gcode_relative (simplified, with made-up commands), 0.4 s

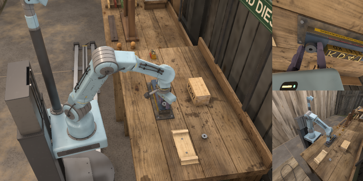R 493 -93 69, 0 0 -100, -36 93 0, 36. Base. Camera 82 -1012 1084, 21 70 -68, 96 -28 0

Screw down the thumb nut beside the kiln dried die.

G91 G1 X-8.7 Y-9.3 Z0.0 A-0.1 B0.0 C45.4 S36.2
